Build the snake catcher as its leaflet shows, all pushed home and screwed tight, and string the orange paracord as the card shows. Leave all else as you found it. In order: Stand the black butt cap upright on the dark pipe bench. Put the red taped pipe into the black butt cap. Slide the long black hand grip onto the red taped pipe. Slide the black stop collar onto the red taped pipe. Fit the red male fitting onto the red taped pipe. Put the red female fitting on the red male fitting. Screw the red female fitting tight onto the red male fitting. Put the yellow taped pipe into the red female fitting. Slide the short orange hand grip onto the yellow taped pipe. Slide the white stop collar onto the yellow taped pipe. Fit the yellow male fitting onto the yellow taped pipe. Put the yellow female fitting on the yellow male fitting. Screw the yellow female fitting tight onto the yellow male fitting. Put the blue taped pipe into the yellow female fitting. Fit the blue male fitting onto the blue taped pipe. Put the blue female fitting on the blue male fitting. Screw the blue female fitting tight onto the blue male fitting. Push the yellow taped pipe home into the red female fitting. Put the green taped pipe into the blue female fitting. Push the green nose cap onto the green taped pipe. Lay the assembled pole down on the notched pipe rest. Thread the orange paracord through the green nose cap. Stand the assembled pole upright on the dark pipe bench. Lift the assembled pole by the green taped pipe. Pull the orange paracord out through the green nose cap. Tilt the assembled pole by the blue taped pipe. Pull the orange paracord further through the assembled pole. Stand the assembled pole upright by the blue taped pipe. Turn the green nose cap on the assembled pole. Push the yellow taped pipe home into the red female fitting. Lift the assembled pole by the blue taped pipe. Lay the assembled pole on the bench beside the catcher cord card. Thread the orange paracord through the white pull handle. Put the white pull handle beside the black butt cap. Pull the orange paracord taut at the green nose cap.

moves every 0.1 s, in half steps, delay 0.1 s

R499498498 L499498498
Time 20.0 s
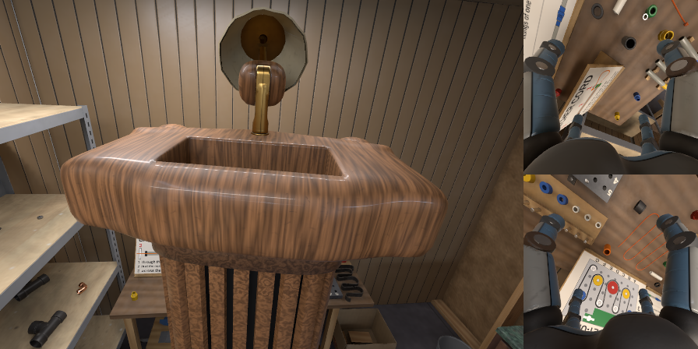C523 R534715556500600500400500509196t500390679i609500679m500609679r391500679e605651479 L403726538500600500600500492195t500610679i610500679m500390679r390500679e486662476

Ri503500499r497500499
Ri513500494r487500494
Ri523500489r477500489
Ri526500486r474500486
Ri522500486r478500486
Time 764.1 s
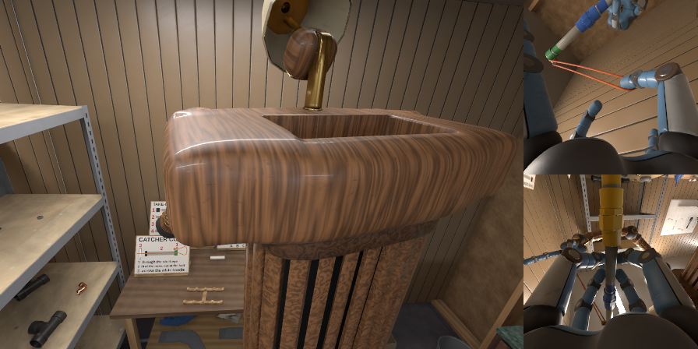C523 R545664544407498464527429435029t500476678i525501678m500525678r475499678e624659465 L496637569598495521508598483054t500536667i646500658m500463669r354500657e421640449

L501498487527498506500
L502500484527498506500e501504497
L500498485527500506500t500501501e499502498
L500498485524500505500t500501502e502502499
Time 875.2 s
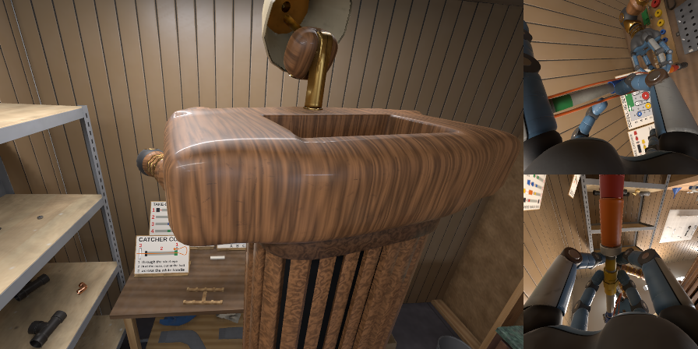C523 R539694541407499464526430434035t500475678i524501678m501529678r470499678e616661467 L534626535544562566548546425026t500523663i646500657m500477663r354500657e401585469

Rt501508496 L499498498
Rt501508496
Rt501508496
Rt501509496
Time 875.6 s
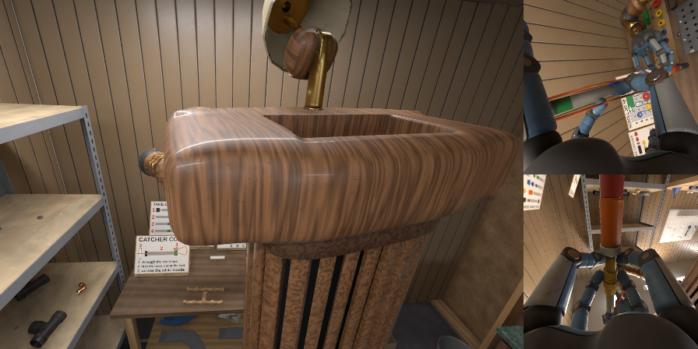C523 R539694541407499464526430434034t500475678i524501678m501529678r470499678e616661467 L535627536544561566548546425026t500523663i646500657m500477663r354500657e402585469

Rt501509496
Rt501509496
Rt501509495
Rt501509495
Rt501509495
Rt501508496
Rt501508496
Rt501508496 L499498494500496500500
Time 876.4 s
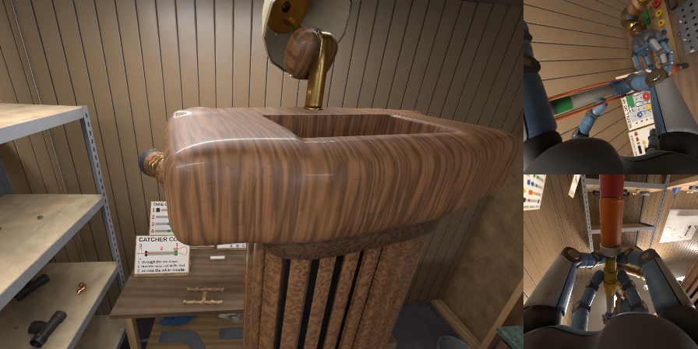C523 R539694541407499464526430434034t500475678i524501678m501529678r470499678e616661468 L535627536544561566548546425026t500523663i646500657m500477663r354500657e402585469

Rt501508496 L500498496499490498500
Rt501509496 L500498496500484500500
Rt501509496 L498498496500480500500e527510516
Rt501508496 L501498497500476500500
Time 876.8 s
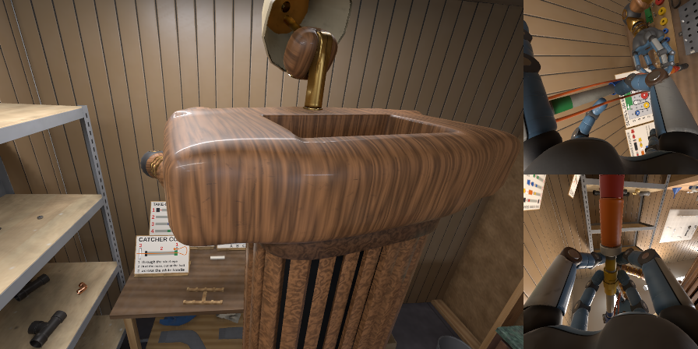C523 R539694541407499464526430434035t500475678i524501678m501529678r470499678e616661468 L535627536539562568553545429026t500523663i646500657m500477663r354500657e405587471

Rt501509496 L501498497501474502500
Rt501509496 L500498496501474502500e546512525
Rt501509496 L500500496500474500500
Rt501509495 L500498496502478499500e539506520
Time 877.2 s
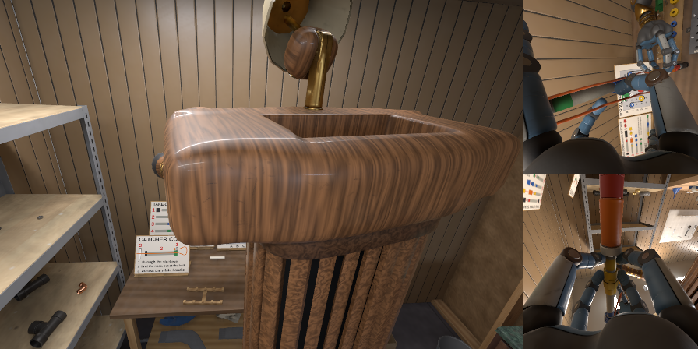C523 R539694541407499464526430434035t500475678i524501678m501529678r470499678e616661468 L534627536524562575567545441026t500523663i646500657m500477663r354500657e415591476

Rt501509495 L498498496503484501500
Rt501509495 L498498496501490502500
Rt501508496
Rt501508496
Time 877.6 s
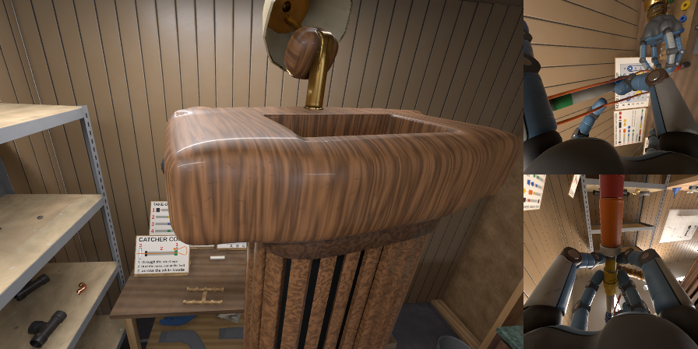C523 R539694541407499464526430434034t500475678i524501678m501529678r470499678e616661468 L534627536516562577573545448026t500523663i646500657m500477663r354500657e419591478

Rt501508496
Rt501508496
Rt501508496
Rt501508496m494492496
Rt501508496 L501500497
Rt501508496
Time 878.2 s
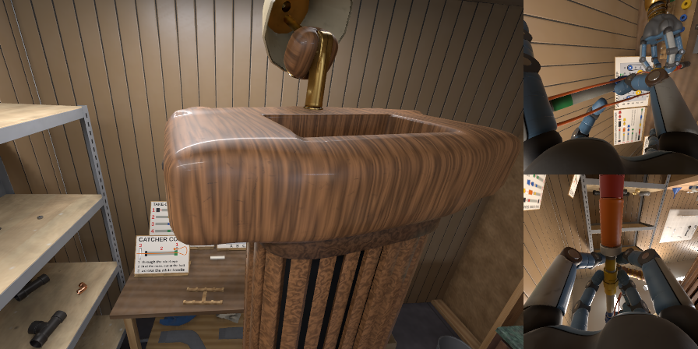C523 R539694541407499464526430434035t500475678i524501678m501529678r470499678e616661468 L534627536516562577573545449026t500523663i646500657m500477663r354500657e420591479

Rt501508496
Rt501508496
Rt501508496
Rt501508496 Lt500496500m500504500
Rt501508496 Lt500495500m500505500
Rt501509496 L498498495t500495500m500505500
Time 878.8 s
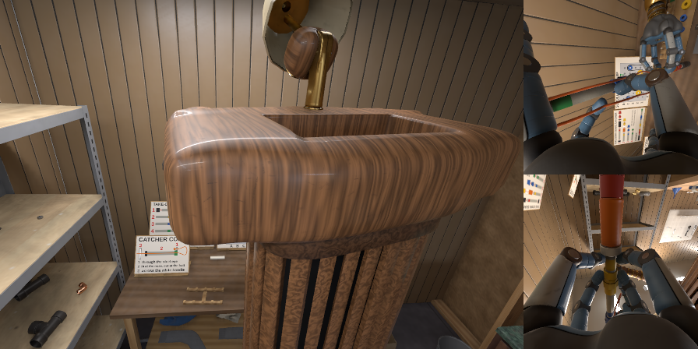C523 R539694541407499464526430434034t500475678i524501678m501529678r470499678e616661467 L535627536516562577573545449023t500521663i646500657m500479663r354500657e420591479

Rt501509496 Lt500495500m500505500
Rt501508496 Lt500495500m500505500
Rt501509496 Lt500495500m500505500
Rt501509496 Lt500495500m500505500
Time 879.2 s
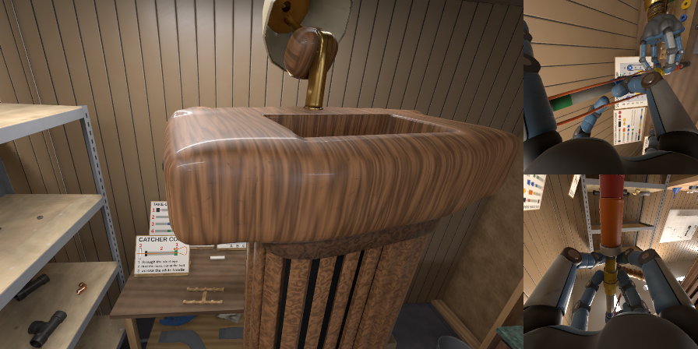C523 R539694541407499464526430434035t500475678i524501678m501529678r470499678e616661467 L534627536516562577573545449012t500515663i646500657m500484663r354500657e420591479

Rt501509496 Lt500495500m500505500
Rt501509496 Lt500495500m500505500
Rt501509496 Lt500495500m500506500
Rt501509495 Lt500499499m500502498
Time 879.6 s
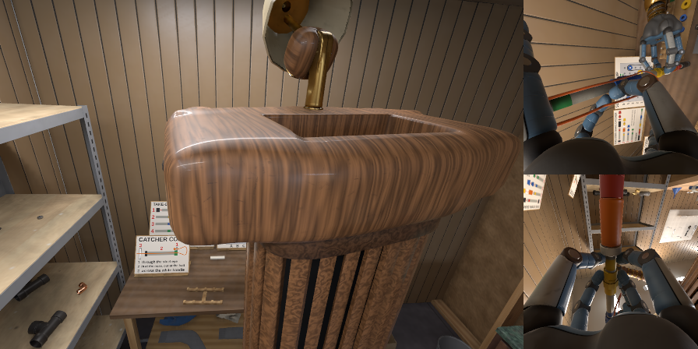C523 R539694541407499464526430434034t500475678i524501678m501529678r470499678e616661468 L535627536516562577573545449000t500509663i646500657m500489663r354500657e420591479

Rt501509495 Lt500497498i495500504m500506496r504500504
Rt501509495 Li493500506m500505497r507500506
Rt501508496 Li492500506m500504498r508500506
Rt501508496 Li493500506r508500506
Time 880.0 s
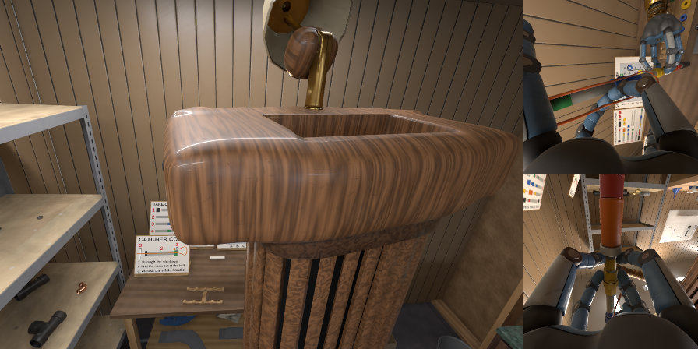C523 R539694541407499464526430434034t500475678i524501678m501529678r470499678e616661467 L535627536516562577573545449000t500507663i641500661m500492663r359500661e420591479

Rt501508496 Li493500505r507500505
Rt501509496 Li494500504
Rt501509496 L498496495r504500503
Rt501509496 L495494489t500498498i498500501
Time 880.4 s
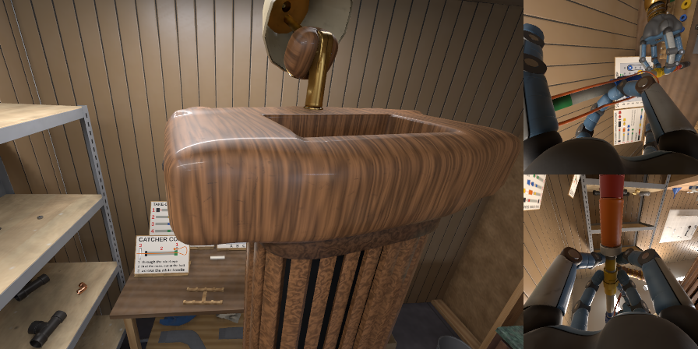C523 R539694541407499464526430434034t500475678i524501678m501529678r470499678e616661467 L534627536516562577573545449000t500507663i632500668m500492663r367500667e420591479

Rt501509496 L493492484m500503497
Rt501509495 L492490477
Rt501509495 L490488474t500496498i497500502m500506496r503500502
Rt501509495 L490488472i494500504r506500504e488494497
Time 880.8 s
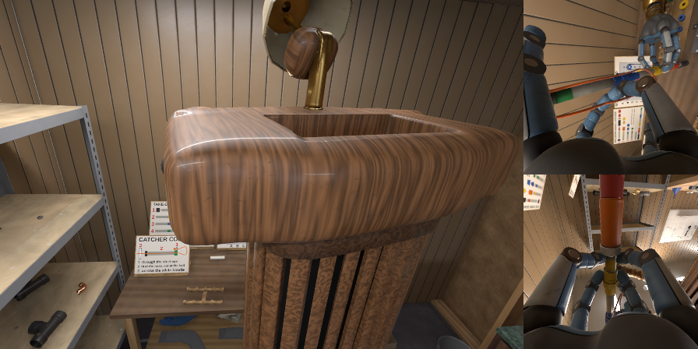C523 R539694541407499464526430434034t500475678i524501678m501529678r470499678e616661468 L533625533516562577573545449000t500507663i632500668m500492663r368500668e419591478

Rt501508496 L490488472i493500504r507500504e490492498
Rt501508496 L490490478i493500504r506500504e492496497
Rt501509496 L493492485i495500503r505500502e495498498
Rt501509496 Lt500497497r504500502
